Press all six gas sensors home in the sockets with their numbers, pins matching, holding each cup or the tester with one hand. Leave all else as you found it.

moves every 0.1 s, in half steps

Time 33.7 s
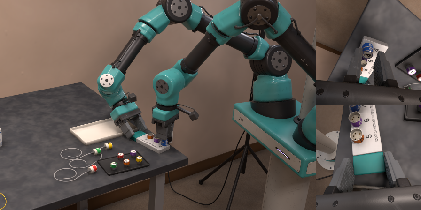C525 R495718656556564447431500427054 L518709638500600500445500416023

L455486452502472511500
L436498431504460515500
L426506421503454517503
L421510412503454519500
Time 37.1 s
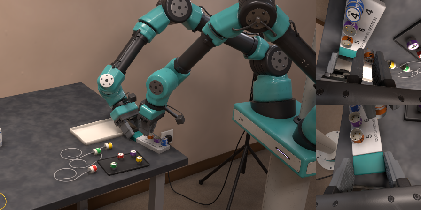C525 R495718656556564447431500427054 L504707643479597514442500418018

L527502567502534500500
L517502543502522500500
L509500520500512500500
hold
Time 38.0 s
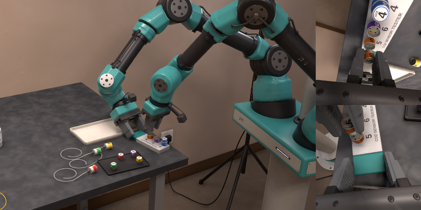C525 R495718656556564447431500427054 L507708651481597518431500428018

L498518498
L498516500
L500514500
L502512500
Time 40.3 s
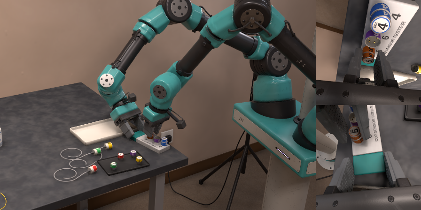C525 R495718656556564447431500427054 L507713651481596519431500428024

L499472494
L487474469495498495500
L471488441488498488500
L459504414485498483500
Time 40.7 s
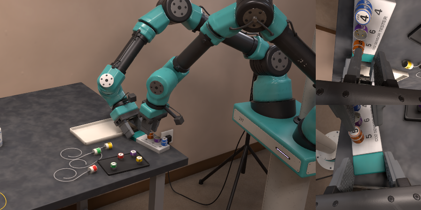C525 R495718656556564447431500427054 L505709646483597516431500427024

L455510403483496481503
L458514408483496483500
L464512423486498486500
L475508445489498490500
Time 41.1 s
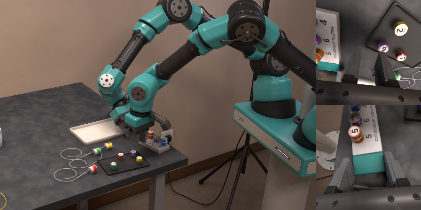C525 R495718656556564447431500427054 L495711625497600503433500426027

L483506465493498493500
L493502483
hold
L500500502
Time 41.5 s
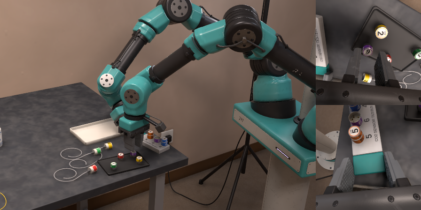C525 R495718656556564447431500427054 L493711620500600500433500425027

hold
hold
hold
L500512500
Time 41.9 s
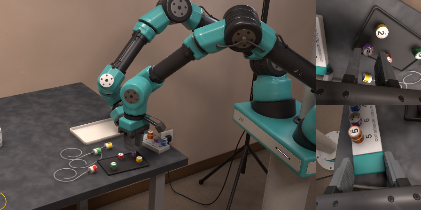C525 R495718656556564447431500427054 L492712620500600500433500425027

L500524502
L500528502500498500500
L500524500500498500473
L500514500
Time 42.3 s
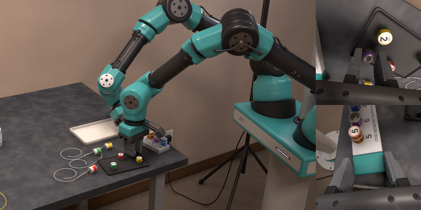C525 R495718656556564447431500427054 L493717621500600500434500425020

hold
hold
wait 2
L500498500
L500482500
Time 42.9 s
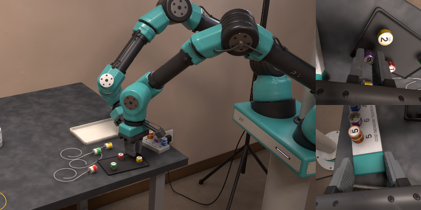C525 R495718656556564447431500427054 L493717621500600500434500425018

L502462500500504500500
L510450512500520500500
L520454526500542500500
L530472537498562500500
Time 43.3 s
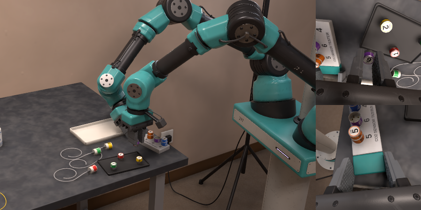C525 R495718656556564447431500427054 L496707624500600500419500441018

L537492545498574500500
L541500549500580500500
L541502549500582498500
L539502549500582500500
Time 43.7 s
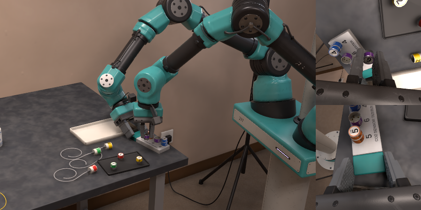C525 R495718656556564447431500427054 L503707634500600500401500490018

L539500547500578500500
L536500542500574500500
L530502537500564500500
L524500528500546500500
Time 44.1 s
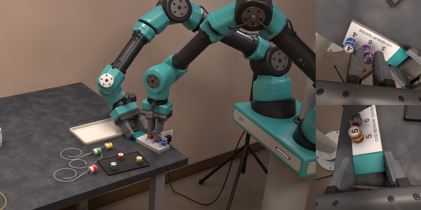C525 R495718656556564447431500427054 L512708644500600499412500547018

L515500519500530500500
L507500509502514500500
hold
L500500500500500500500
hold
L500500500
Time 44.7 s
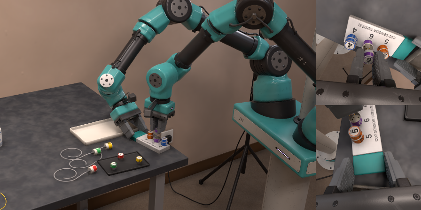C525 R495718656556564447431500427054 L513708645500600500417500555018

hold
L500508498500500498500
L501516496499500496500
L500518498
L500516500
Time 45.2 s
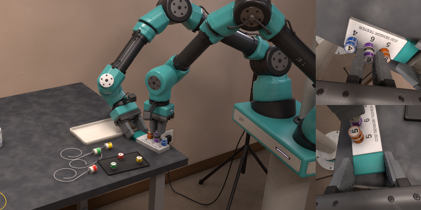C525 R495718656556564447431500427054 L513710645502600499417502555018

L502514500
L502512500
L500510500
L500514498
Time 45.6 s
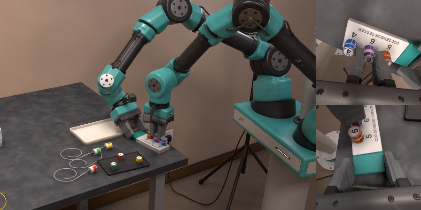C525 R495718656556564447431500427054 L513712645501600499417502555018

L502516498
L502518498
L502518498
L502518498
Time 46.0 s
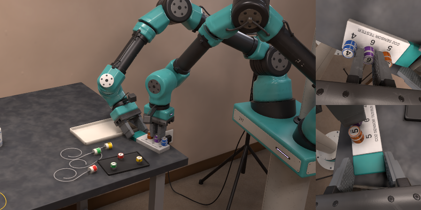C525 R495718656556564447431500427054 L513713645501600500417501555018

hold
L502512498
L500506498
L500498500
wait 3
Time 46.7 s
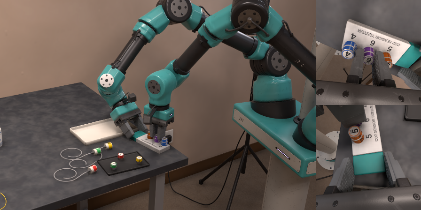C525 R495718656556564447431500427054 L513714645501600499417502555018

L500498500500500500510
R500500500500500500512 L500500500500500500505
hold
hold
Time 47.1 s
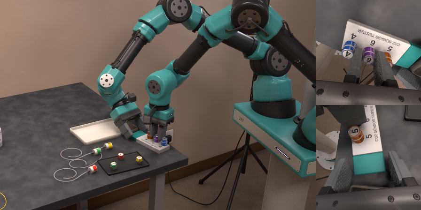C525 R495718656556564447431500427066 L513714645501600499417502555023

hold
L500496500
L500482500
R498498502 L497470493
R493484505 L484476463500496500500
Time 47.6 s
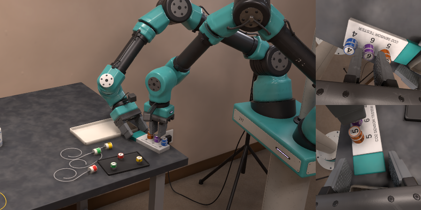C525 R495718656556564447431500427066 L513710644501600499417501555023

R487468508499498504500 L469490428500492500500
R475458504499486516500 L459504404500490500500
R462456498501472531500 L455510393500490500503
R453462488503458543500 L456514398500490502500
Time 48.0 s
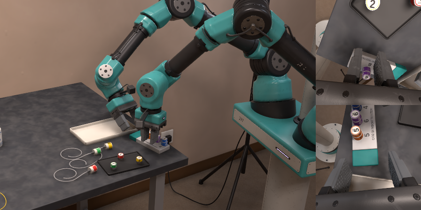C525 R491711657554569451437494423066 L506709629501600500414501550024

R448468481504448549466 L462512413500492502500
R451474480506448548500 L474508439500494502500
R457478481505454541500 L482504461500496502500
R468484487505466529500 L491502480
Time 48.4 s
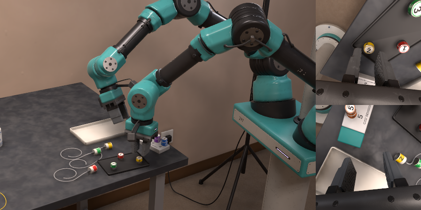C525 R479703653539588473477481405045 L498712612500600500411500545026

R479492491503478519500
R491496494502490511500
hold
R500500500
